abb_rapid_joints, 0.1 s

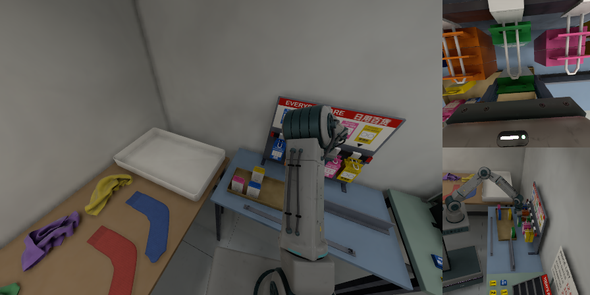R joints -10 46 -44 91 40 52 147, 617 -190 217, 12 -4 -99, -24 -97 1, 65. Torso joints 559. Base. Camera 5 167 816, 72 14 -68, 20 -98 0
MoveAbsJ [-9.8,45.6,-44.0,90.8,40.1,51.9,146.6], vmax, fine, tool0;
g_MoveTo 64.8;
Set_torso [559.1];
Set_base [0.0,0.0,0.0];

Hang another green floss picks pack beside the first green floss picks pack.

MoveAbsJ [-8.9,47.3,-43.6,87.8,40.3,53.2,147.4], vmax, fine, tool0;
g_MoveTo 61.7;
Set_base [0.1,0.0,0.0];
